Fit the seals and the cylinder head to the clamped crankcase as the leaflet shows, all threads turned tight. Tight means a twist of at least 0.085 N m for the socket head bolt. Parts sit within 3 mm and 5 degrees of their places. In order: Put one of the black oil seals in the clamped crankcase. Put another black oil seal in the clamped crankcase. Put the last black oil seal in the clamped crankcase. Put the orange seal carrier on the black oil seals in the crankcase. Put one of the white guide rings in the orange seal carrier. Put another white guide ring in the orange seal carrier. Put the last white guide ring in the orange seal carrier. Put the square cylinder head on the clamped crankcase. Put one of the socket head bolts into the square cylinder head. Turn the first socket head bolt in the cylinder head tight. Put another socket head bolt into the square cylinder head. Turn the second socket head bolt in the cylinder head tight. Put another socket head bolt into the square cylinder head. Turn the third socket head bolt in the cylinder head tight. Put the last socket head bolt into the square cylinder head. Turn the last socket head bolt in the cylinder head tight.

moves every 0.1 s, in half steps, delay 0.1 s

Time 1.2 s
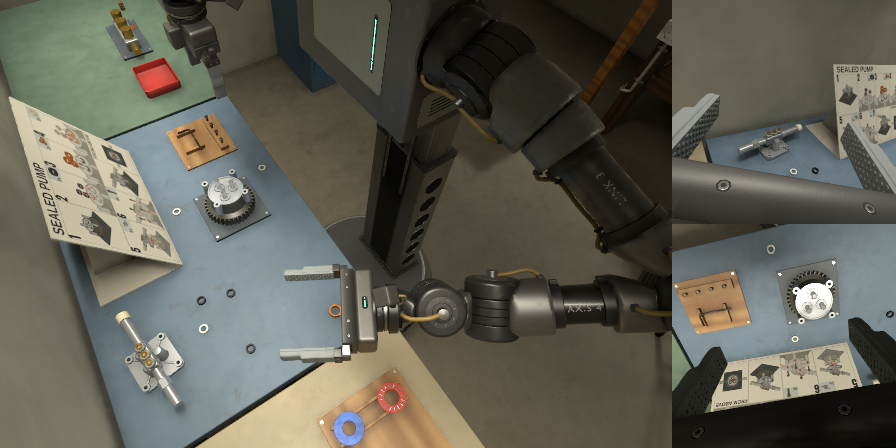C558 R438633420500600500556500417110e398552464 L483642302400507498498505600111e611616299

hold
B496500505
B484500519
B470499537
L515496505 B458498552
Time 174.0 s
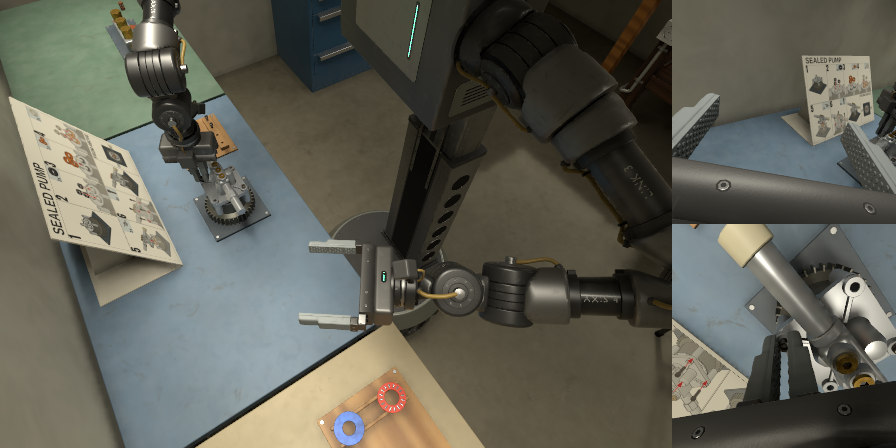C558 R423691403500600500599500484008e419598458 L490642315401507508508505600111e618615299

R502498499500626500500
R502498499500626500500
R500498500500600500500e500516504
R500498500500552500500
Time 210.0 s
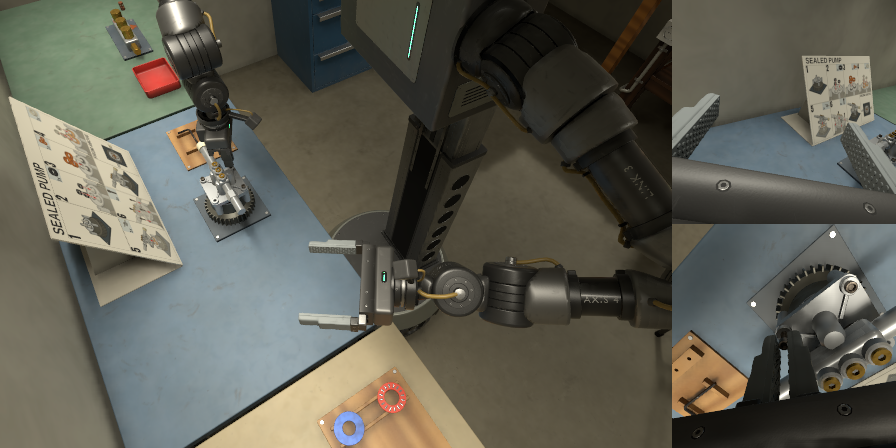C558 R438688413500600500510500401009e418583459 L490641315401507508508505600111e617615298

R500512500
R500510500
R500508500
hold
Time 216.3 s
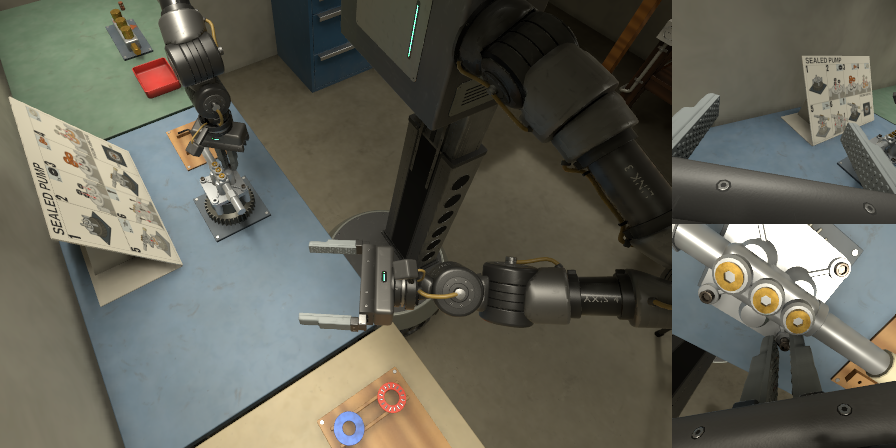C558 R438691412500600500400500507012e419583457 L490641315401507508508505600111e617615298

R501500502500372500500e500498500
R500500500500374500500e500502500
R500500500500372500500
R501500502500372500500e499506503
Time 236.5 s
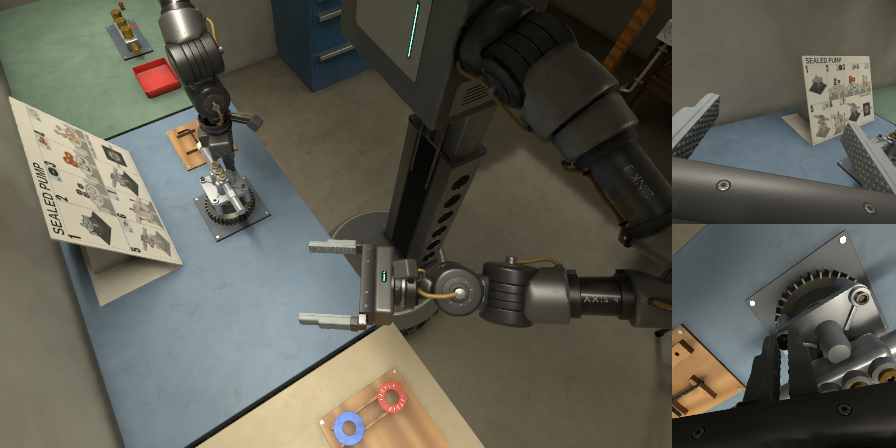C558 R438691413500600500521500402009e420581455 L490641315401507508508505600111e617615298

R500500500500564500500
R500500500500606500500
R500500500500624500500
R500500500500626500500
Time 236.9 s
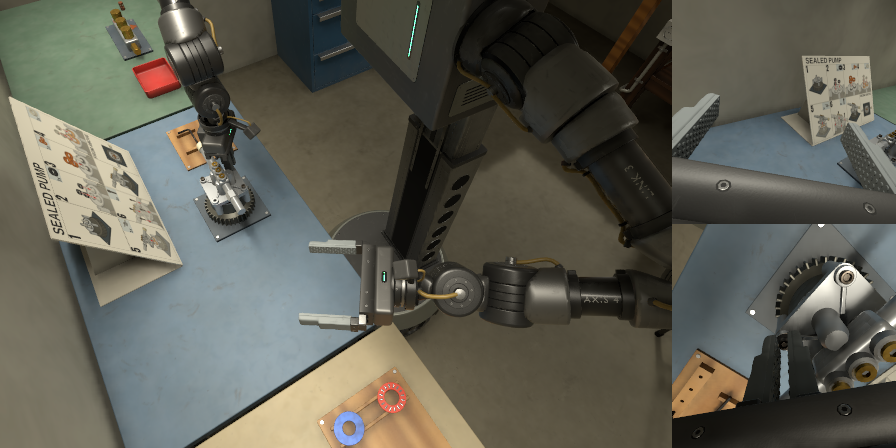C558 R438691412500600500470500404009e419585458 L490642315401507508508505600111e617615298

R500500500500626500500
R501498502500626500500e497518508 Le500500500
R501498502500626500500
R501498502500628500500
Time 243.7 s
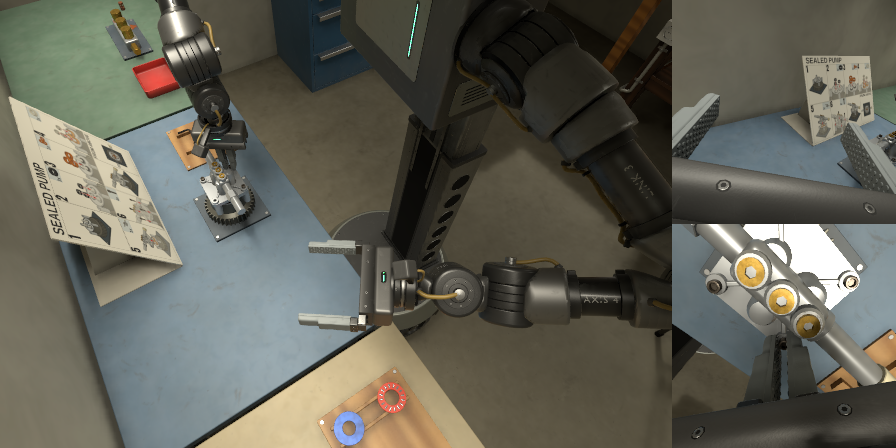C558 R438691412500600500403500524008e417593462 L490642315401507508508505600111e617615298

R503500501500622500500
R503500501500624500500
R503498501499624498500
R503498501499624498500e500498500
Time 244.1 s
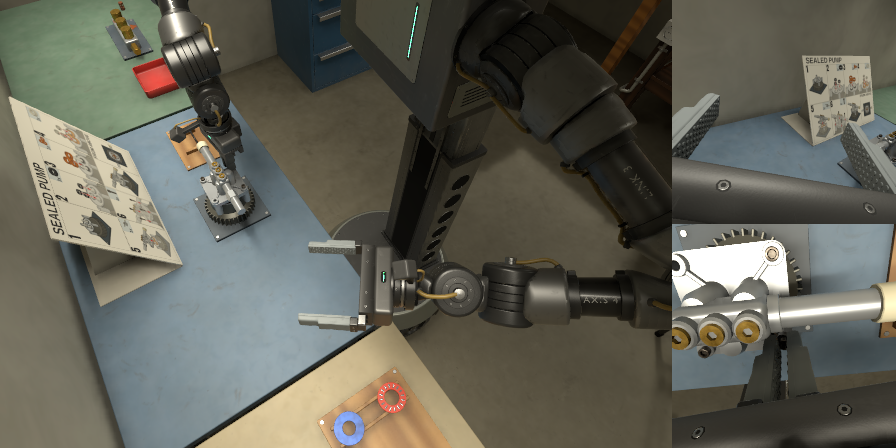C558 R438691412500600500456500590008e417597463 L490642315401507508508505600111e617615298

R504498500500622500500
R504498500500624500500e500502500
R503498501500626500500e499496503
R500498500499626498500e499496503
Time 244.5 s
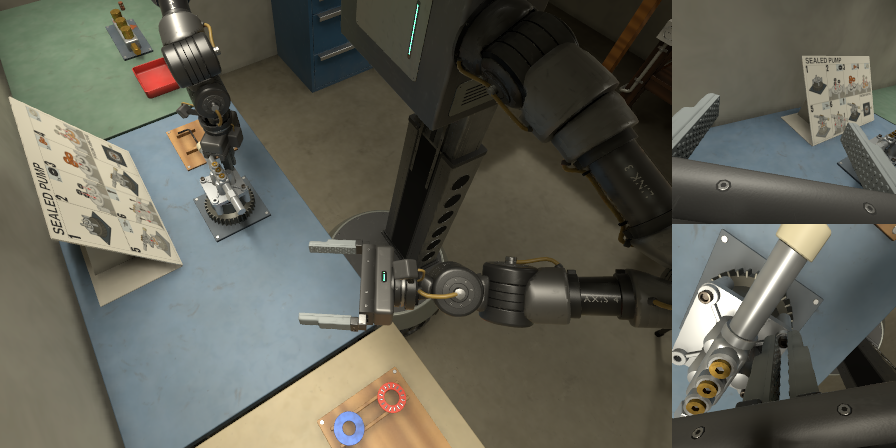C558 R438691412500600500540500592009e417596463 L490642315401507508508505600111e617615298

R500500500500624500500
R501500502500626500500e500496500
R501500502500624500500
R501500502501602497500e499498503
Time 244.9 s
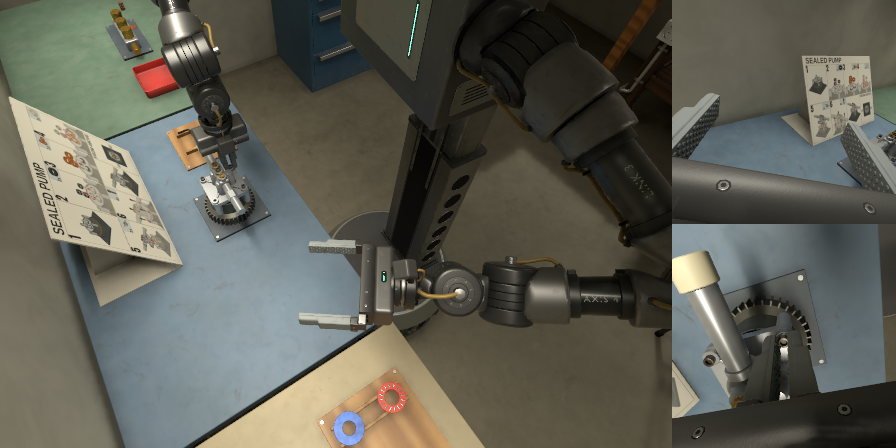C558 R438691412500600500596500529009e417596463 L490641315401507508508505600111e617615298

R501500502502572499500
R501500502500540500500
hold
hold
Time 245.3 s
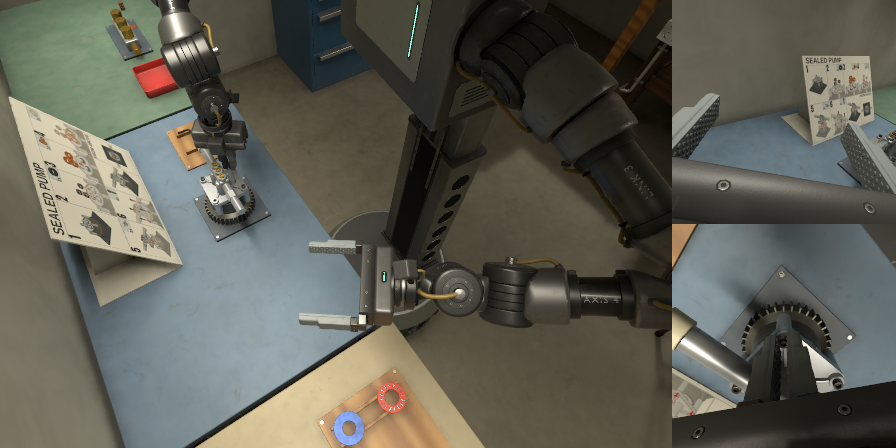C558 R438691412500600500600500494008e417597463 L490641315401507508508505600111e617615298

hold
R503500501500526500500e501492493
R503500501500552500500e501486493
R503500501502552499500
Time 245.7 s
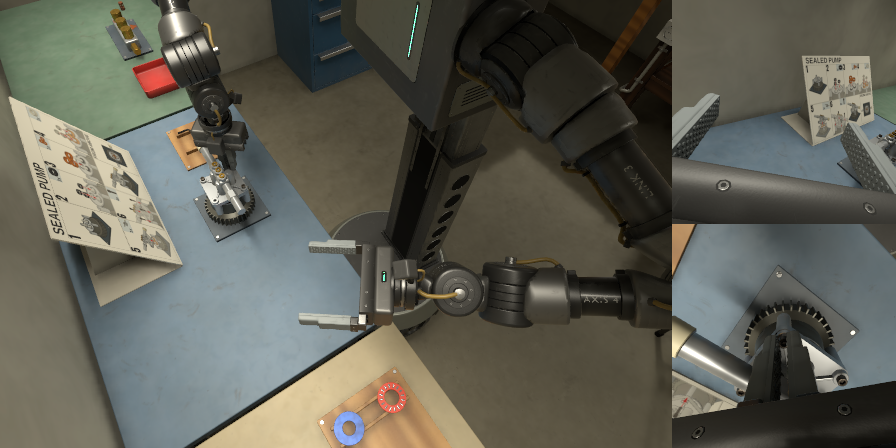C558 R438691412500600500597500478008e417595463 L490641315401507508508505600111e617615298

R503500501499538498500
R503500501499520498500
hold
hold
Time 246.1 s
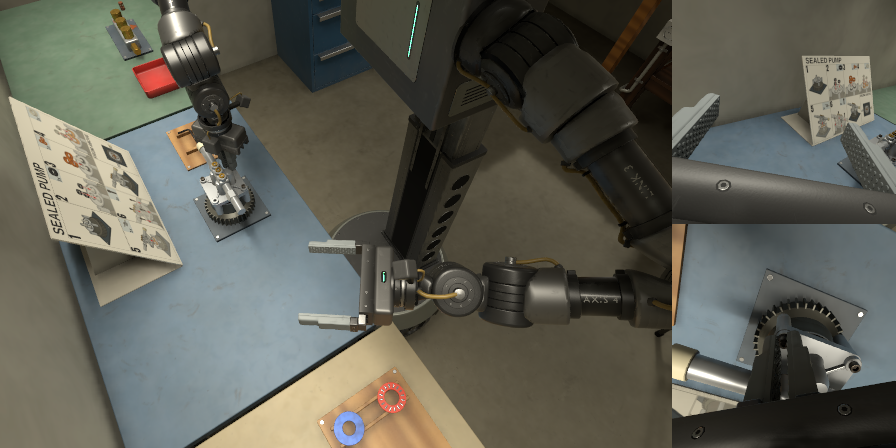C558 R438691413500600500592500462008e417596463 L490641315401507508508505600111e617615298

R502500499500502500510
R502500499500502500504
hold
hold
hold
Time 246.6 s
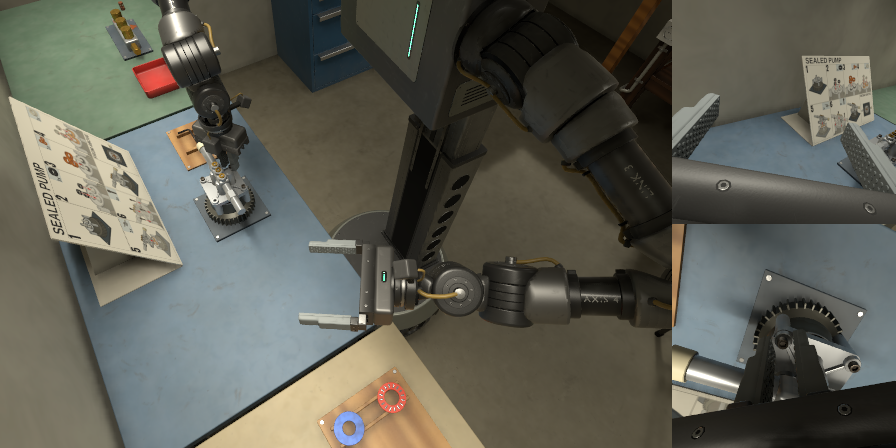C558 R438691412500600500592500461012e417596463 L490641315401507508508505600111e617615298

hold
R499496503
R498484505500498500500
R495468513500494500500
R484450533500484500500
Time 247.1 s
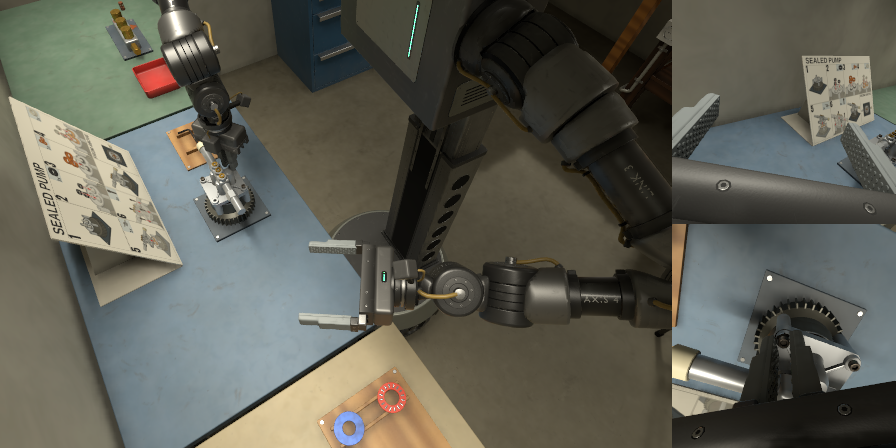C558 R438689413500600500592500462012e416594464 L490641315401507508508505600111e617615298

R472438557500470500510e486434560
R462442579500450500500e487428582
R455454595500432500500
R450474603502416499500
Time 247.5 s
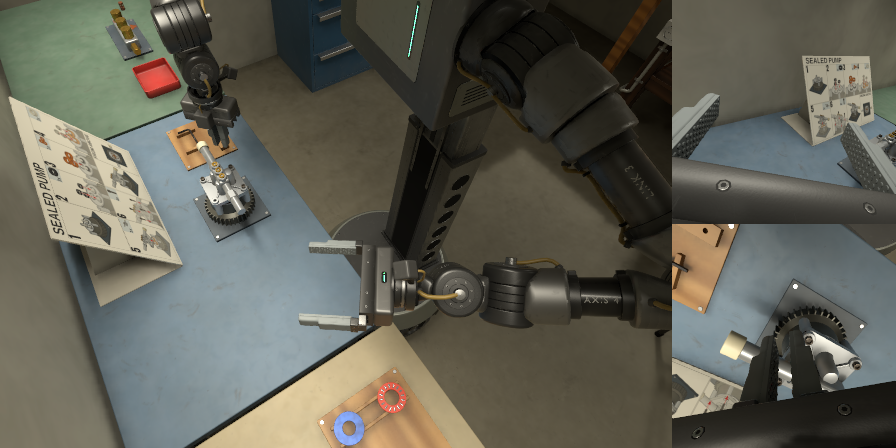C558 R432678425500600500599500488020e414581481 L490642315401507508508505600111e617615298

R449488606502408499500
R447500607500404500500
R447504607500402500500e510494615
R450512608500402500500e517496606
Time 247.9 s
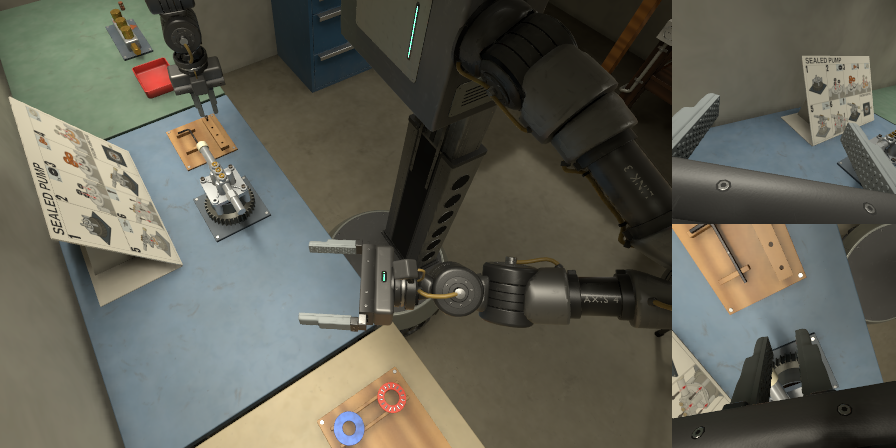C558 R421675447500600500587500550022e414579504 L490642315401507508508505600111e617615298

R451518605501406502500
R456536592501414502500
R461554577500424500500
R472572557500440500500e510552539
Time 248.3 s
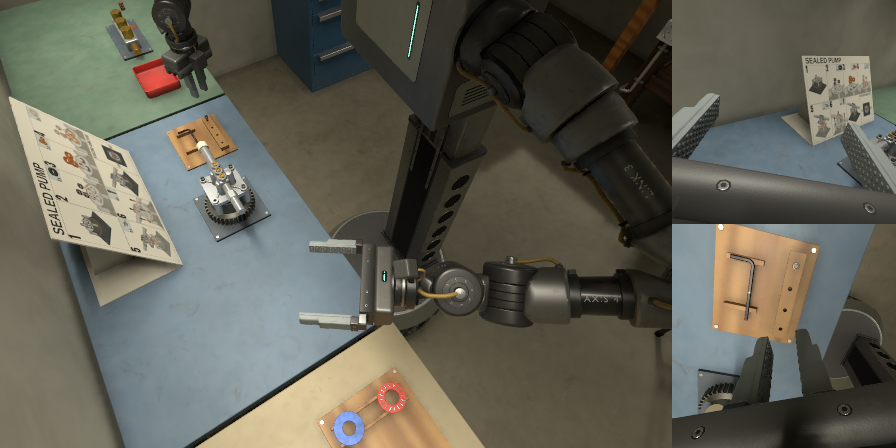C558 R412681467500600500540500592022e418583522 L490641315401507508508505600111e617615298

R481580538501456502500e504558524
R490584524501470502500e502554504
R493578514500480500500
R498564505500488500500
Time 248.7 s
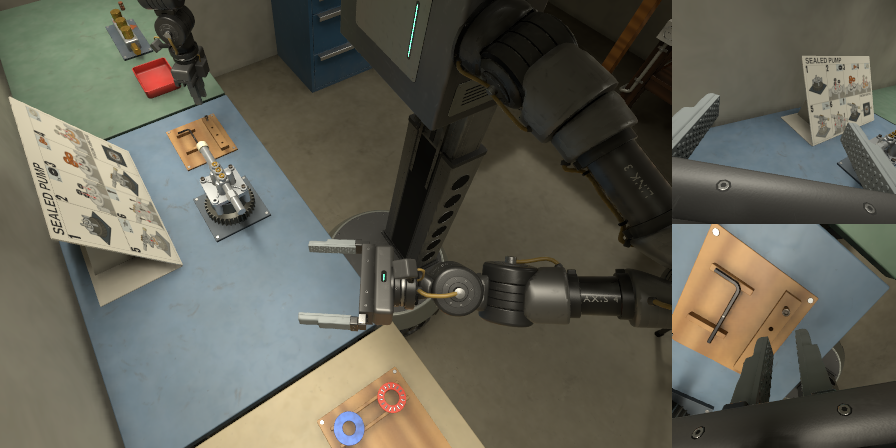C558 R408697475500600500512500599022e418594523 L490641315401507508508505600111e617615298

R500546500
R500526500
hold
R500500500
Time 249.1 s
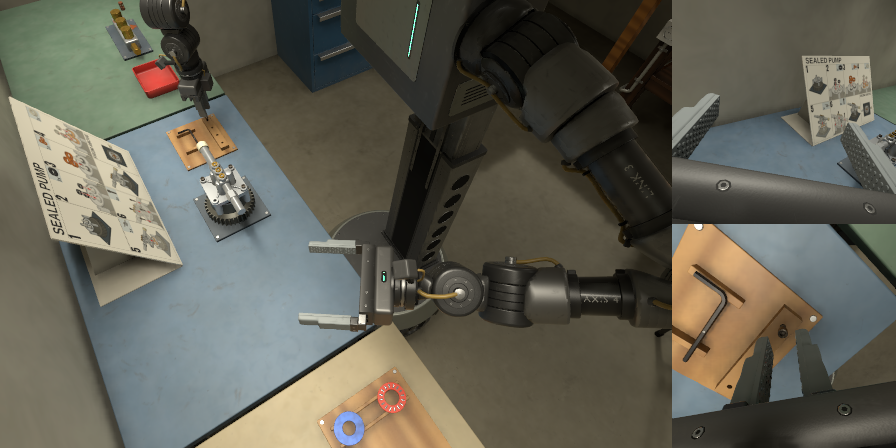C558 R408706476501600500508500600022e418598522 L490641315401507508508505600111e617615298

hold
hold
hold
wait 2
R500500500
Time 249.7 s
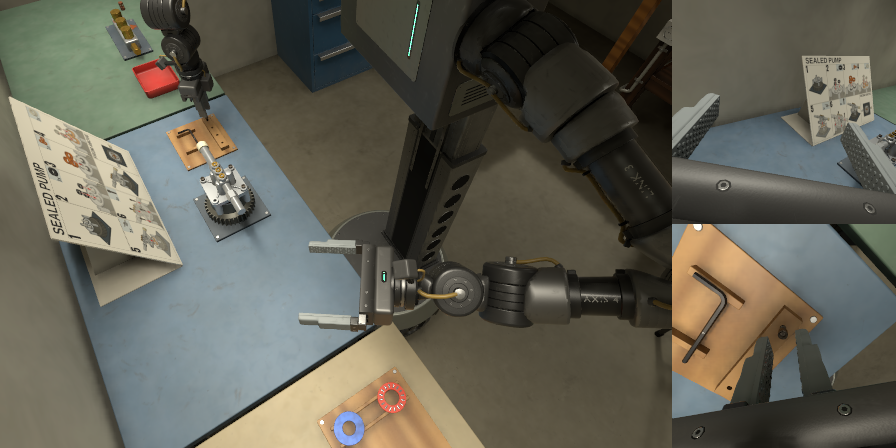C558 R408706475500600500509500600022e418598522 L490641315401507508508505600111e617615298

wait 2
R499510498
R499520498
R500524500
R500520500
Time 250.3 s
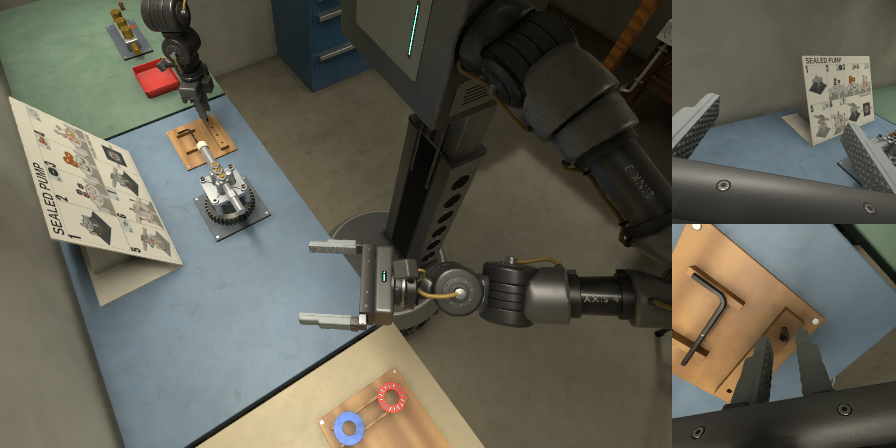C558 R408708475500600500509500600022e418600521 L490641315401507508508505600111e617615298

R500512500
R500504500500498500478
hold
R500500500500500500500
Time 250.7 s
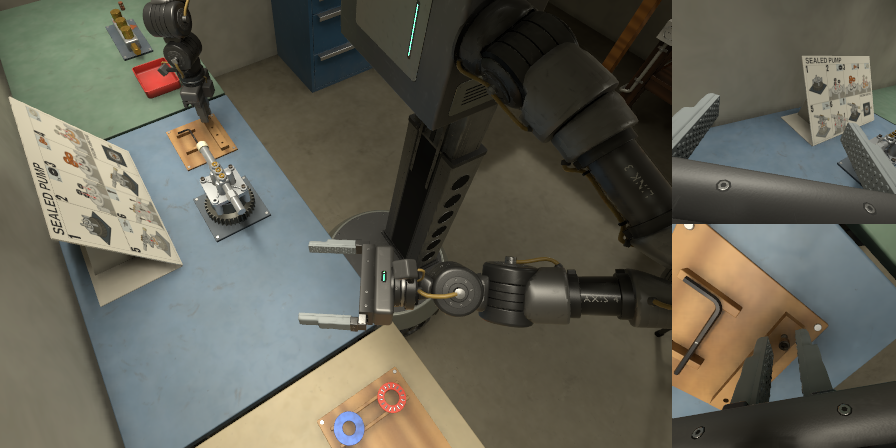C558 R408710475500600500508500600015e418601520 L490641315401507508508505600111e617615298

hold
R500496500
R500484500
R501468497
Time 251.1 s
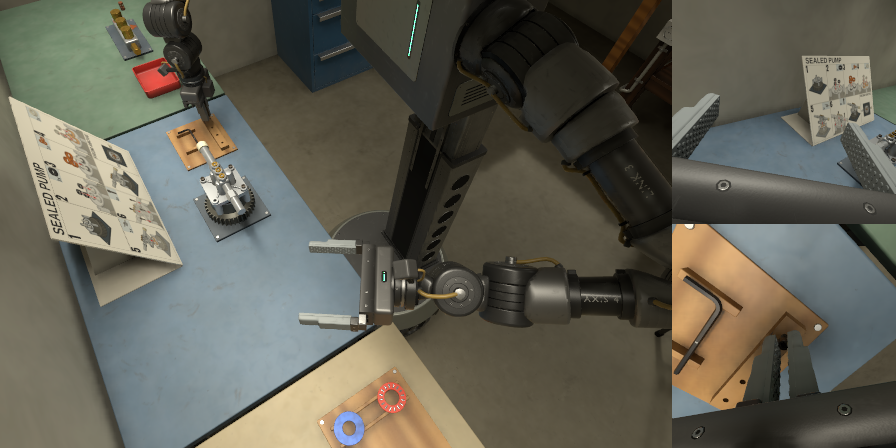C558 R408710475500600500508500600009e418600521 L490641315401507508508505600111e617615298

R502448488500494500500
R507430480500488500500
R509414466500478500500e493442490
R514404455500468500500
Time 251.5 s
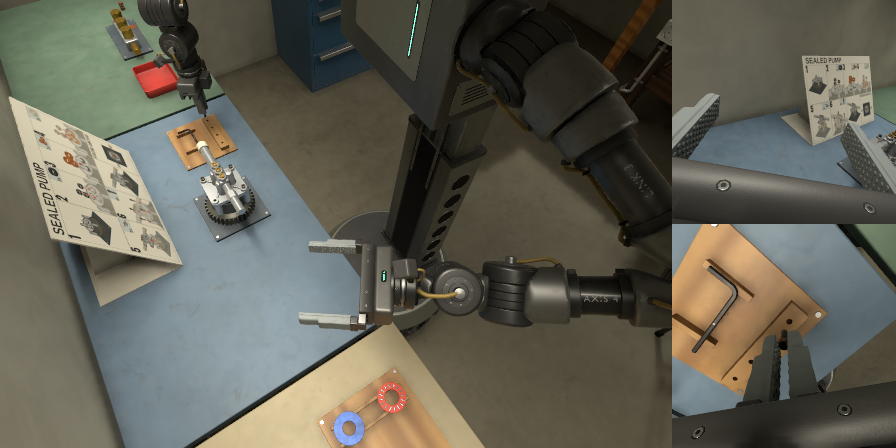C558 R409698472500600500502500600009e417592521 L490641315401507508508505600111e617615298

R517404443502456499500
R520412433502444499500
R522426423500428500500
R522438414500416500500e490448426
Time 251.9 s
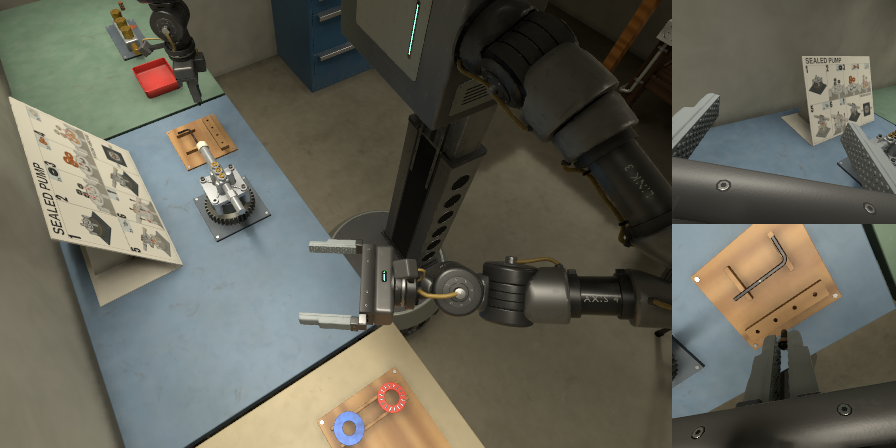C558 R412679460500600500468500595009e415580512 L490641315401507508508505600111e617615298

R524458412499410498500e492458414
R525472411499406498500
R525482411500404500500
R526486413500406500500
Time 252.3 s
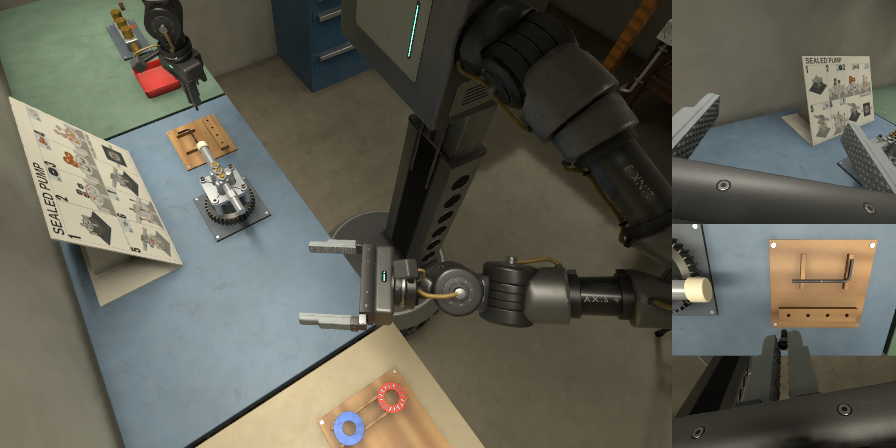C558 R417671442500600500417500556009e414573494 L490641315401507508508505600111e617615298

R524486414500406500500
R524486414498404501500
R524488414497404499500e517478412
R525490411497404499500
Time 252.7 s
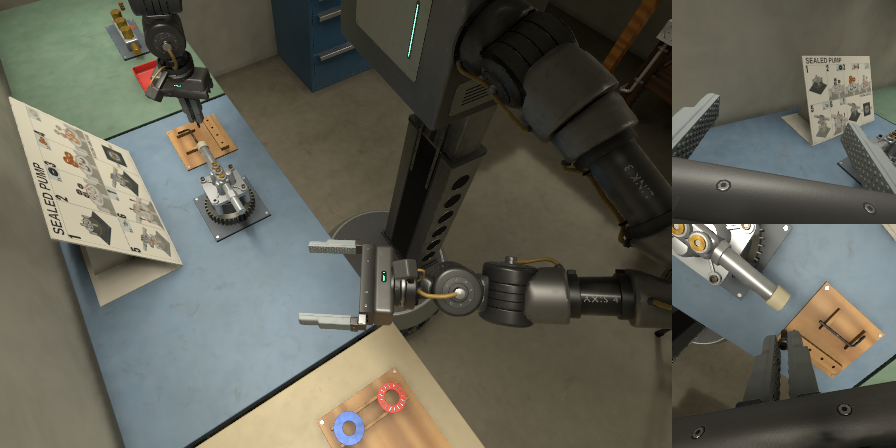C558 R422668424500600500400500492009e416570476 L490641315401507508508505600111e617615298

R524492412500406500500
R526494413500404500500
R524500414498404501500
R523508416498404501500
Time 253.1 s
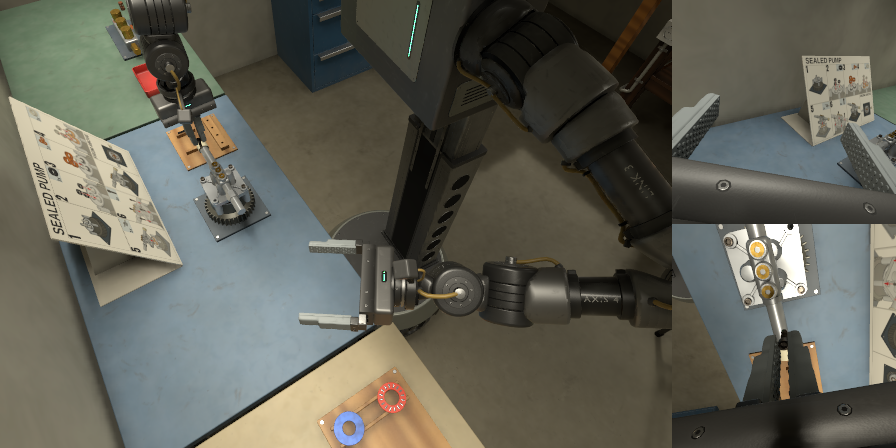C558 R427667406500600500427501431009e422567457 L490641315401507508508505600111e617615298

R523524421500406500500
R521540431500412500500
R515558448498430501500
R509568466498448501500
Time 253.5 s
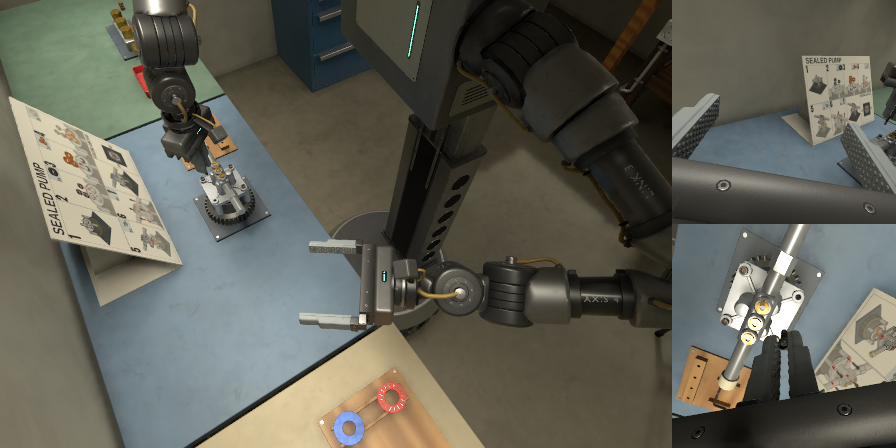C558 R432673391500600501483501402009e429571442 L490641315401507508508505600111e617615298

R505560485500468500500
R500544496500484500500
R500524500
hold
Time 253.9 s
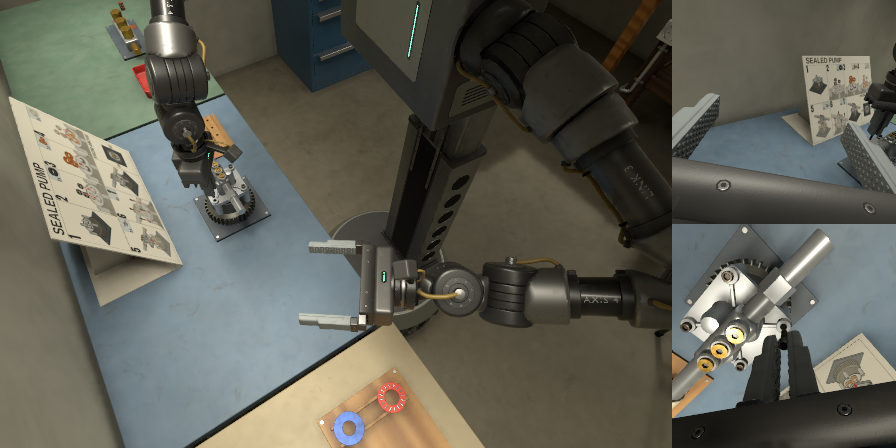C558 R433683387500600501502501400009e430577438 L490641315401507508508505600111e617615298

hold
hold
hold
R499500503
hold
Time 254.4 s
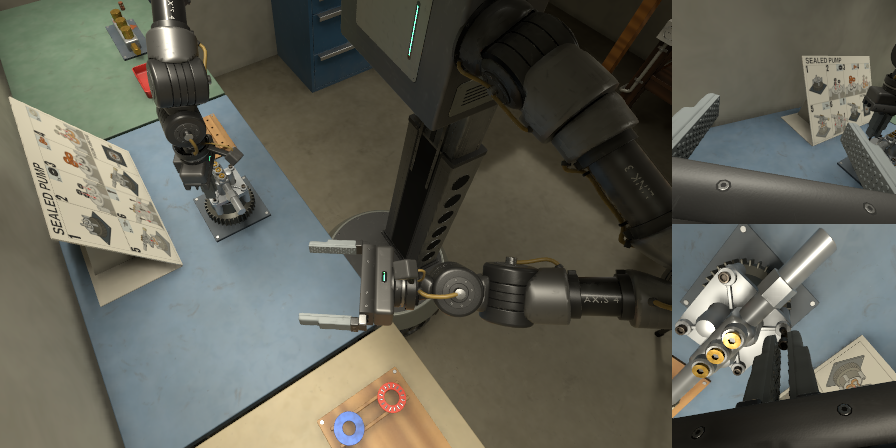C558 R433685387500600500502500400009e430578437 L490641315401507508508505600111e617615298

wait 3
R501500502
R499502503
R499506503
R500510500
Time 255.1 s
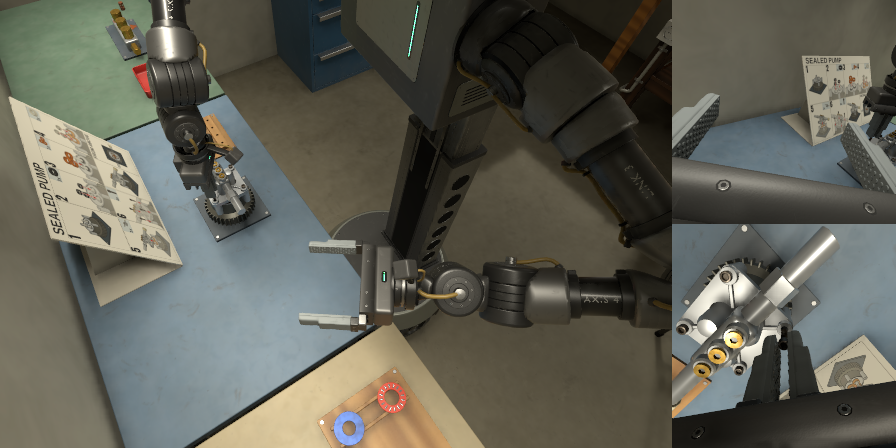C558 R432685388500600500502500400009e430578438 L490641315401507508508505600111e617615298

R500512500
R500512500
R500510500
R500510500
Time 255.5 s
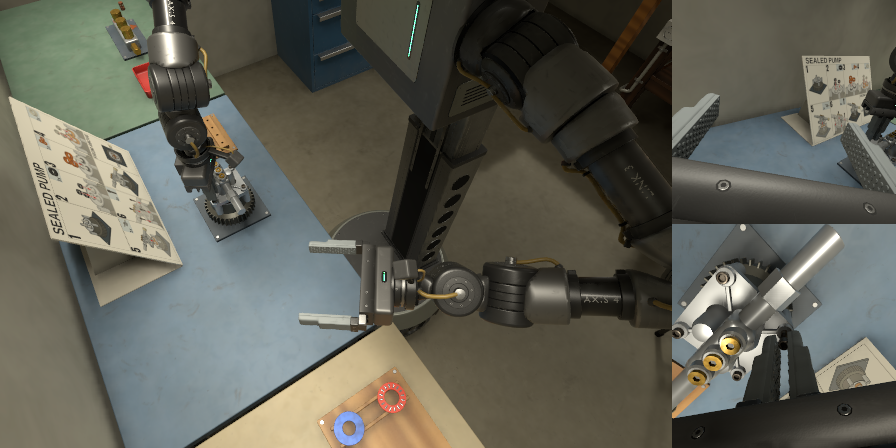C558 R432687388500600500502500400009e430580437 L490641315401507508508505600111e617615298

R500512500
R500512500
R500510500
R500508500
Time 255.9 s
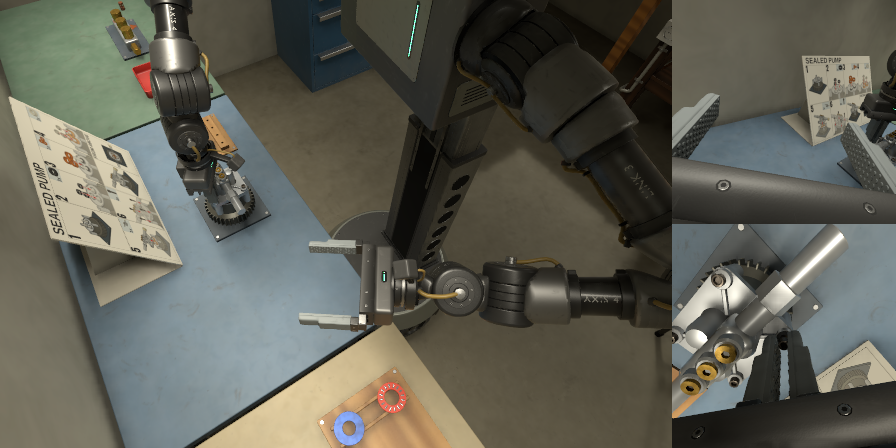C558 R432690388500600500502500400009e430582437 L490641315401507508508505600111e617615298

hold
hold
R501502502500548500500
R501502502500596500500
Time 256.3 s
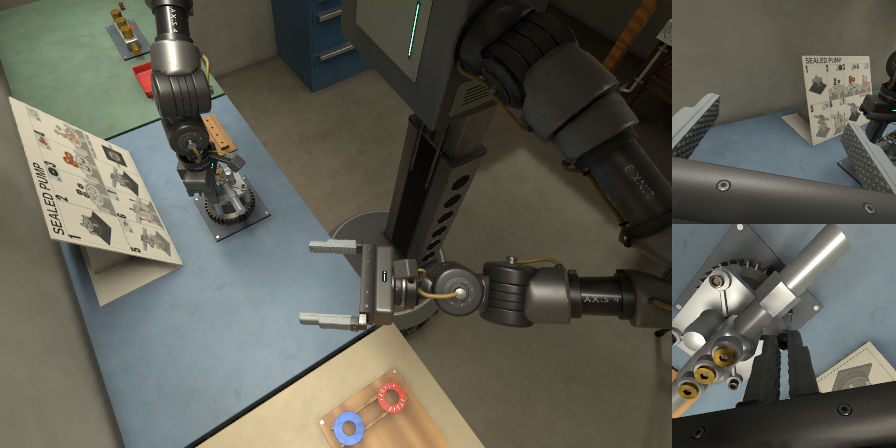C558 R433690388500600501491501400009e430583437 L490641315401507508508505600111e617615298

R500502500500622500500
R500502500500624500500e487530514
R500502500498626501500
R500502500500624500500
